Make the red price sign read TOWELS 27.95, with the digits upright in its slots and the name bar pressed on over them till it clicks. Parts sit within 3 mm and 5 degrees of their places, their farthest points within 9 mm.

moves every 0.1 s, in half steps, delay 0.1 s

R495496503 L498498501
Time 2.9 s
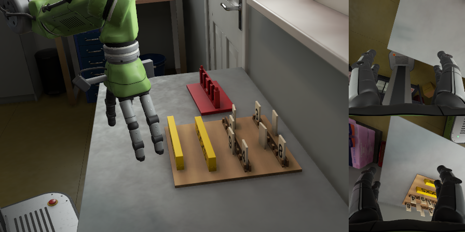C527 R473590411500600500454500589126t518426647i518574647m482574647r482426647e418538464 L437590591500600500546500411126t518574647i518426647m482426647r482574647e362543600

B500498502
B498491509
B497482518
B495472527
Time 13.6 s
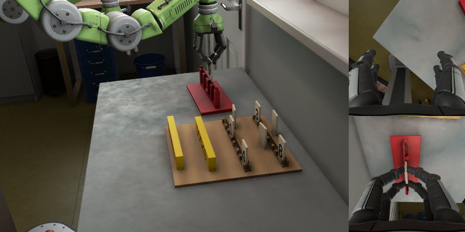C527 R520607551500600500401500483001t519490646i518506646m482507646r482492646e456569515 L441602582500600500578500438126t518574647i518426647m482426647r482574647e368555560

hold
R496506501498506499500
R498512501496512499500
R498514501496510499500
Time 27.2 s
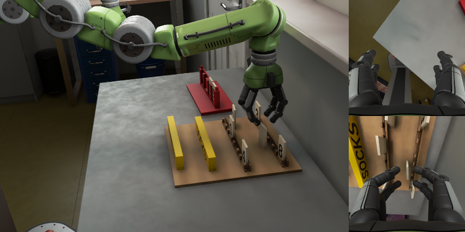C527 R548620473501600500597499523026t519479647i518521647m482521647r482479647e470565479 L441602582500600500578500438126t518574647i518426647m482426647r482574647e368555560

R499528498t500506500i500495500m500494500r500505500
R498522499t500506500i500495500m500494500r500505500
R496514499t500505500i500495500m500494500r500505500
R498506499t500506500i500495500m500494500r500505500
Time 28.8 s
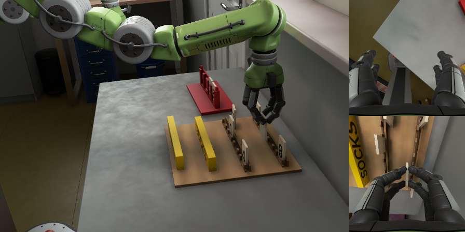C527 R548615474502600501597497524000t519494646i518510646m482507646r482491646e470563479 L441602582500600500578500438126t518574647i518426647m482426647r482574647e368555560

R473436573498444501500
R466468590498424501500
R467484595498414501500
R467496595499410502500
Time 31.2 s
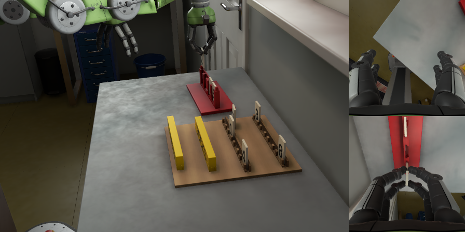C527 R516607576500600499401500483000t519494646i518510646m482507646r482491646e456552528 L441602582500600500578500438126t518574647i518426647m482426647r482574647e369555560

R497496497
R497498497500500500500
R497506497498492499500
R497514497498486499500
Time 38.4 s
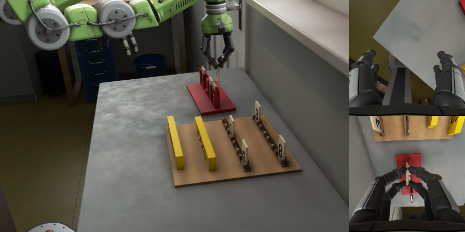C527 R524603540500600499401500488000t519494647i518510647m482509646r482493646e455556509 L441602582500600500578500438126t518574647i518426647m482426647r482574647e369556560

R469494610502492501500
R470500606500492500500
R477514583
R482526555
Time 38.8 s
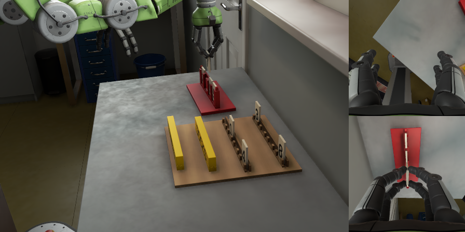C527 R519604561500600499401499483000t519494647i518510647m482509646r482493646e455554520 L441602582500600500578500438126t518574647i518426647m482426647r482574647e369556560

R490520526
R496506507502500499500
hold
hold
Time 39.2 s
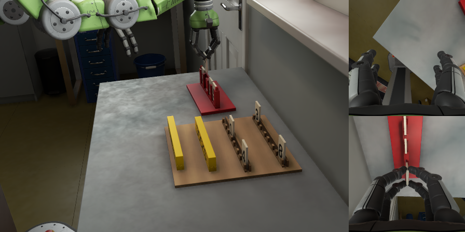C527 R518607565500600500401500483000t519494647i518510647m482509646r482493646e455556522 L441602582500600500578500438126t518574647i518426647m482426647r482574647e369556560

hold
R496498499
R496502499498498499500
R497510497496494499500
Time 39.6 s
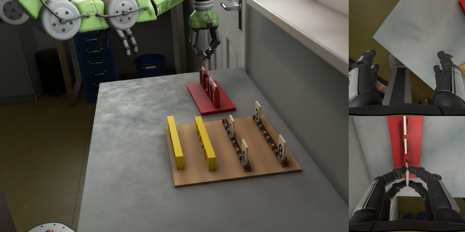C527 R518607565500600499401500483000t519494647i518510647m482509646r482493646e454556522 L441602582500600500578500438126t518574647i518426647m482426647r482574647e369556560

R497514497496494499500
R496512499498496499500
R496510499
R496510499
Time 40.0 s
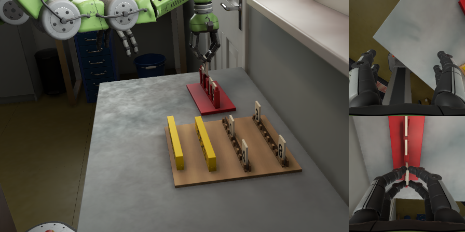C527 R518610565500600498402500480000t519494647i518510647m482509646r482493646e454557522 L441602582500600500578500438126t518574647i518426647m482426647r482574647e369556560

R498516499
R500522500
R500528500
R500532500
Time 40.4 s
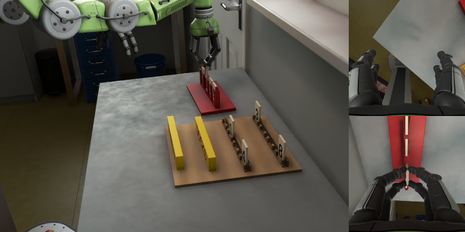C527 R518615565500600498402500480000t519494647i518510647m482509646r482493646e455558522 L441602582500600500578500438126t518574647i518426647m482426647r482574647e369556560

R496534499
R496530499
R496524499
R496516499
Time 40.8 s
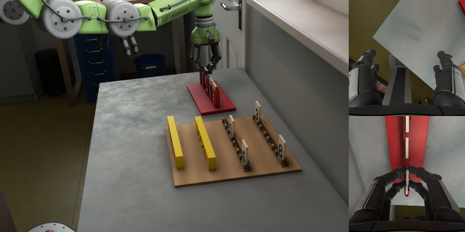C527 R518621565500600498402500480000t519494647i518510647m482509646r482493646e454561522 L441602582500600500578500438126t518574647i518426647m482426647r482574647e369556560

R496508499
hold
Rm500485493r500513494
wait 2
Rt500506497i500491496m500492496r500507497
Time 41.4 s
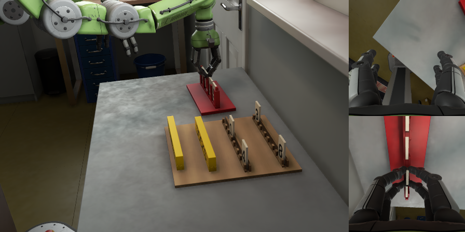C527 R518623565500600498402500480001t519493647i518510647m482509646r482492646e454562522 L441602582500600500578500438126t518574647i518426647m482426647r482574647e369556560

R498498499t499500500i500499500m500499500r500501500
R496500499t500499500i500501500m500501500r500499500
Rt500499500i500501500m500501500r500498500
R496500499t500498500i500502500m500502500r500498500
R496496499t500497500i500503500m500503500r500497500
R495476495t500491499i500507499m500508500r500490500
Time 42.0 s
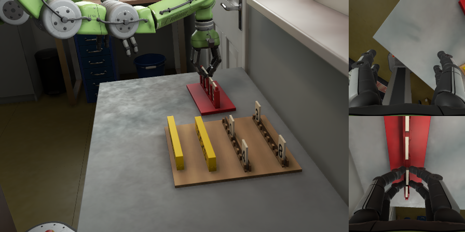C527 R518623565500600498402500480005t518491647i518512648m482511647r482491646e454562522 L441602582500600500578500438126t518574647i518426647m482426647r482574647e369556560

R492454483t500487499i500512499m500513500r500484500
R482448453t500486499i500512499m500514500r500485500
R470458421500502500500t500491500m500509500r500491500
R464474398i500504500m500504500
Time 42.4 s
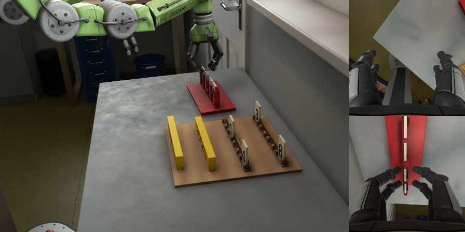C527 R516615559501600498402500480031t518476646i518524647m482524647r482476646e450563516 L441602582500600500578500438126t518574647i518426647m482426647r482574647e369556560

R461488394499502502500
R462498392499504502500
R462502392
R461502394499504502500
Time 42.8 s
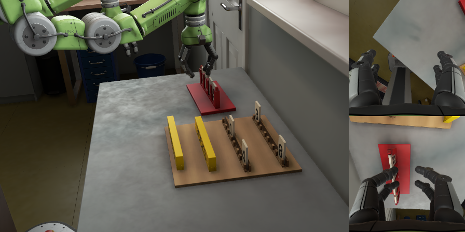C527 R509613537501600499402501482036t518474647i518526647m482526647r482474646e439569503 L441602582500600500578500438126t518574647i518426647m482426647r482574647e369556560

R461500394499504502500
R462498392
R462500392498504501500
R462500392498504501500
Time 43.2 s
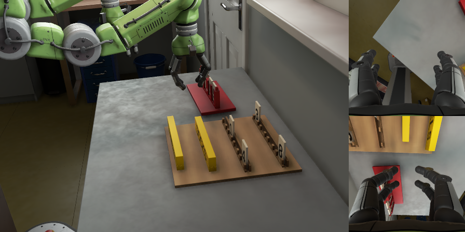C527 R501613515501600500401501484036t518474647i518526647m482526647r482474646e428571492 L441602582500600500578500438126t518574647i518426647m482426647r482574647e369556560

R462500392499504502500
R462500392499504502500
R461506394
R463524402499504502500
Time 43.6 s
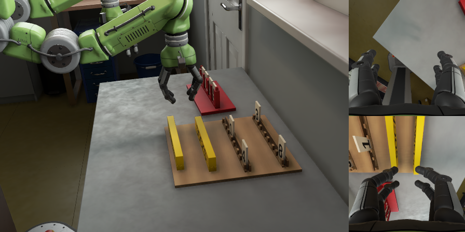C527 R494613493500600500401500487036t518474647i518526647m482526647r482474646e418571486 L441602582500600500578500438126t518574647i518426647m482426647r482574647e369556560

R468546416e465514486 Le502502501
R480558446 Le502494501
R491556479498500499500
R499536498
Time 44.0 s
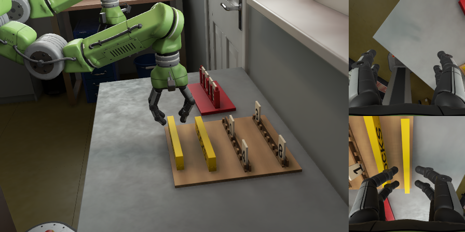C527 R489622479499600501401499488036t518474647i518526647m482526647r482474646e413575484 L441602582500600500578500438126t518574647i518426647m482426647r482574647e369555560

hold
hold
hold
R497514497t500503500i500497500m500497500r500502500
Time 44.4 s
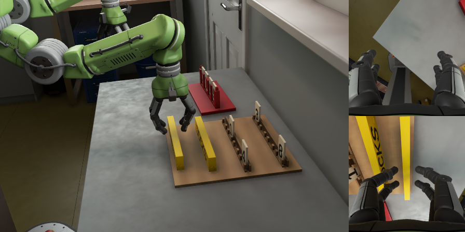C527 R489626479500600500401500488036t518474647i518526647m482526647r482474646e413576484 L441602582500600500578500438126t518574647i518426647m482426647r482574647e369555560

R497530497t500505500i500495500m500495500r500505500
R499536498t500505500i500495500m500495500
R500530500t500505500i500495500m500495500r500505500
R498520499t500505500i500495500m500495500r500505500
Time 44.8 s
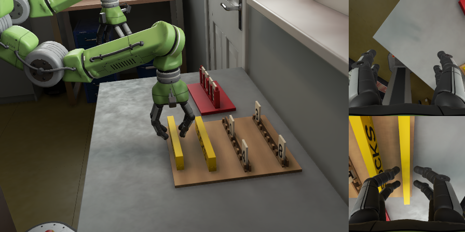C527 R489631479500600500401500488026t518479647i518521647m482522647r482478646e413579484 L441602582500600500578500438126t518574647i518426647m482426647r482574647e369555560

R496510499t500505500i500495500m500495500r500505500
Rt500505500i500495500m500495500r500505500
Rt500505500i500495500m500495500r500505500
Rt500499500i500500499m500498500r500505500
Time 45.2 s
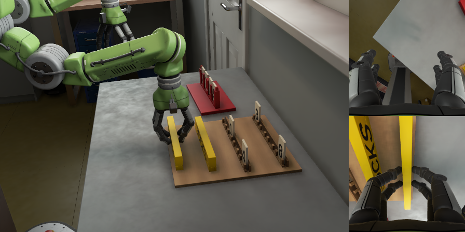C527 R489634479500600500401500488016t518485647i518517647m482517647r482483647e412579484 L441602582500600500578500438126t518574647i518426647m482426647r482574647e369555560

Rt500505498i500493497m500493497r500505498
Rt500514494i500479491m500480491r500518492
Rt500523489i500468484m500469483r500529484
R498494501t500525487i500465481m500466481r500533481
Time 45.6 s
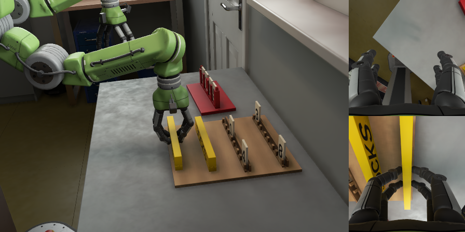C527 R489634479500600500401500488013t518486646i518515646m482514646r482485646e412580484 L441602582500600500578500438126t518574647i518426647m482426647r482574647e369555560

R498472501i500466481
R498446499
R499418502
R501402511
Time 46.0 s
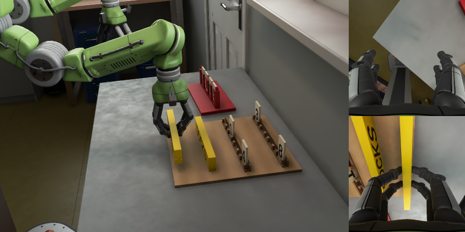C527 R489624479500600500401500488012t519486646i518515646m482514646r482486646e413576484 L441602582500600500578500438126t518574647i518426647m482426647r482574647e369555560

R514410539
R524432569
R532458592500498500500
R536480602
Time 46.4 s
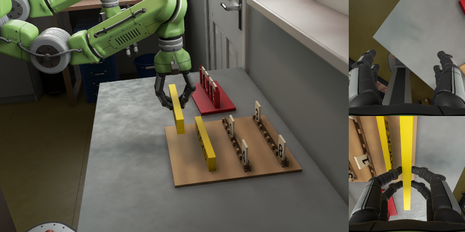C527 R494610491500600499401500488012t519486646i518515646m482514646r482486646e420569486 L441602582500600500578500438126t518574647i518426647m482426647r482574647e369555560

R537490604500498500500
R537492604502496501500
R535490603502496499500
R535492603
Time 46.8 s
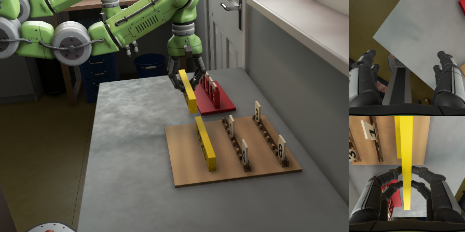C527 R502609513499600499401499486012t519486646i518515646m482514646r482486646e431567493 L441602582500600500578500438126t518574647i518426647m482426647r482574647e369555560

R537490606501498498500
R537492606
R537490604502498499500
R537492604502496499500
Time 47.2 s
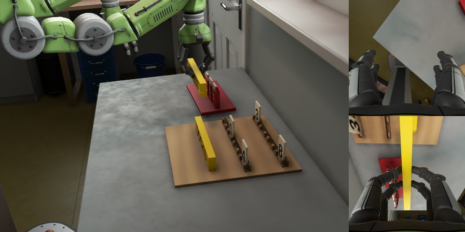C527 R510608535499600499401499485012t519486646i518515646m482514646r482486646e443565504 L441602582500600500578500438126t518574647i518426647m482426647r482574647e369555560

R538494602
R534502599
R526516576
R515526550
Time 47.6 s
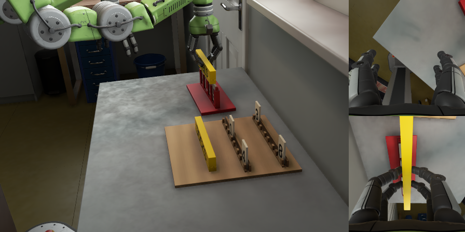C527 R518609554499600499401499483012t519486646i518515646m482514646r482486646e453560516 L441602582500600500578500438126t518574647i518426647m482426647r482574647e368555560

R506522523
hold
hold
hold
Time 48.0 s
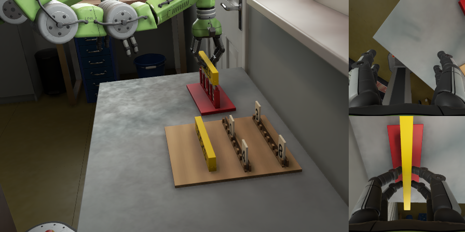C527 R519612557500600500401500483012t519486646i518515646m482514646r482486646e454561517 L441602582500600500578500438126t518574647i518426647m482426647r482574647e368555560

hold
hold
R499504498501496498500
R499508498
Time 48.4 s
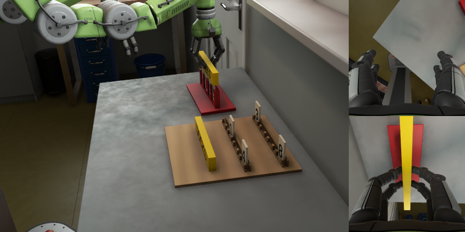C527 R519612557500600500402500482012t519486646i518515646m482514646r482486646e454561517 L441602582500600500578500438126t518574647i518426647m482426647r482574647e369555560

R499510498
R499508498498498499500
R496506499
R496506499
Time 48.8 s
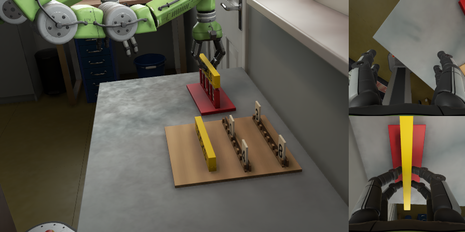C527 R519615557500600499402500481012t519486646i518515646m482514646r482486646e454562517 L441602582500600500578500438126t518574647i518426647m482426647r482574647e369555560

R496508499
R496512499
R496514499
R496514499
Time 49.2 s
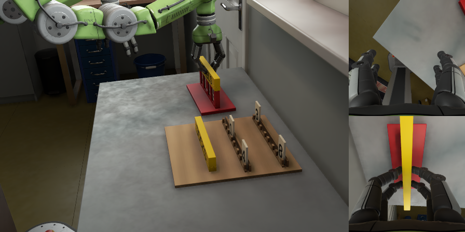C527 R519617557501600499402500481012t519487646i518515646m482514646r482486646e453563517 L441602582500600500578500438126t518574647i518426647m482426647r482574647e369555560

R496520499
R496526499500500500500
R496532499
R496536499
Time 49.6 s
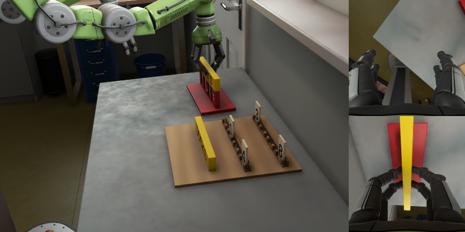C527 R519617557502600500402502481012t519487646i518515645m482514646r482486645e454564517 L440602582500600500578500438126t518574647i518426647m482426647r482574647e369555560

R497536497
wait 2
R497524497
R497514497
R496502499
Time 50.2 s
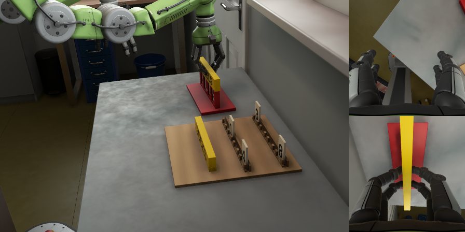C527 R519617557502600500402502481012t519487646i518515646m482514646r482486645e454564517 L440602582500600500578500438126t518574647i518426647m482426647r482574647e369555560

R496494499
R496492499
hold
hold
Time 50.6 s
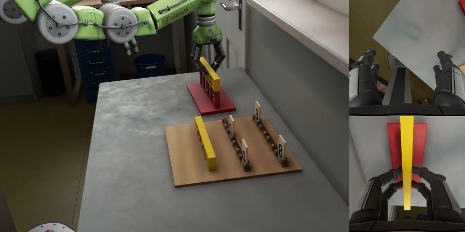C527 R519617557500600499402500481012t519487646i518515646m482514646r482486645e453563517 L441602582500600500578500438126t518574647i518426647m482426647r482574647e369555560

R496494499t500518491i500473487m500474487r500525487
R496496499t500506498i500490497m500491497r500509497
R496498499t500499500i500501500m500501500r500499500
Rt500499500i500501500m500501500
Rt500499500i500501500m500501500r500499500
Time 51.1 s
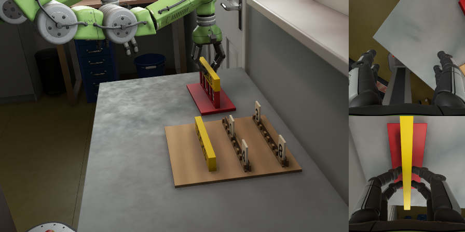C527 R519617557501600499402501481016t519485647i518517646m482516646r482484646e453564517 L441602582500600500578500438126t518574647i518426647m482426647r482574647e369555560

R496494499t500499499i500502499m500502499r500499499
R496478499t500495500i500505500m500506500r500495500
R494456498t500487500i500511500m500511500r500488500
R483434501t500487500i500512500m500512500r500488500
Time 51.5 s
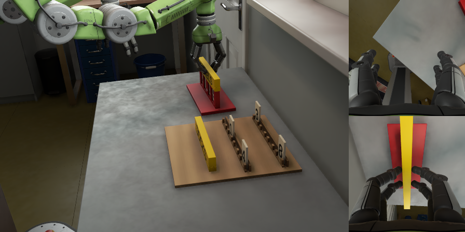C527 R519614557501600499402501481023t519481646i518520646m482520646r482480646e453562517 L441602582500600500578500438126t518574647i518426647m482426647r482574647e369555560

R464424502m500509500r500491500
R438438507t500497500i500504500
R414462511
R401482514
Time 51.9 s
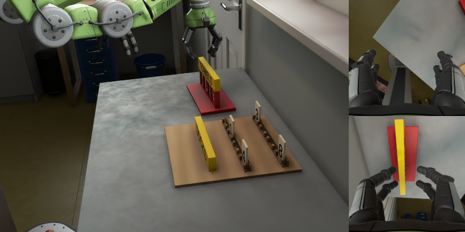C527 R511602558501600500402501481044t519470646i518530646m482530646r482470646e446560516 L441602582500600500578500438126t518574647i518426647m482426647r482574647e369555560

R403488514
R418494510
R438496507
R463498504
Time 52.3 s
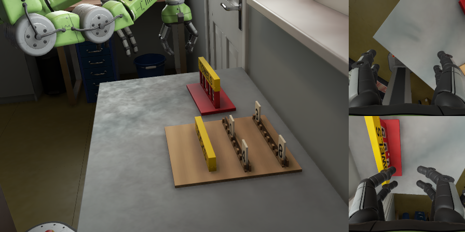C527 R493599561502600500402502481045t519470646i518530646m482530646r482470646e435562514 L441602582500600500578500438126t518574647i518426647m482426647r482574647e369555560

hold
hold
hold
hold
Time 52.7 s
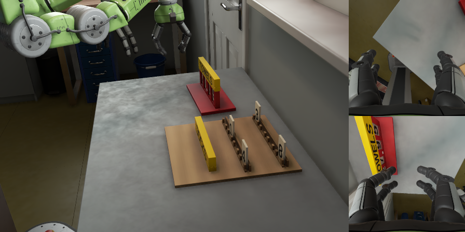C527 R490599561501600499402501481045t519470646i518530646m482530646r482470646e435562513 L441602582500600500578500438126t518574647i518426647m482426647r482574647e369555560

hold
hold
hold
hold
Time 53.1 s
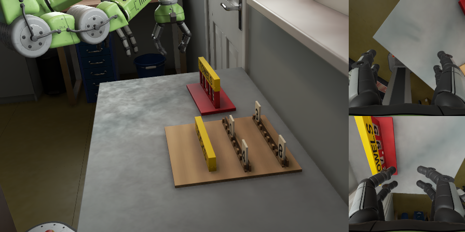C527 R490599561501600499402501481045t519470646i518530646m482530646r482470646e435562513 L441602582500600500578500438126t518574647i518426647m482426647r482574647e369555560

hold
hold
hold
hold
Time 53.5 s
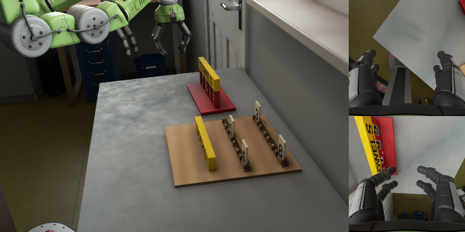C527 R490599561501600499402501481045t519470646i518530646m482530646r482470646e435562513 L441602582500600500578500438126t518574647i518426647m482426647r482574647e369555560

done
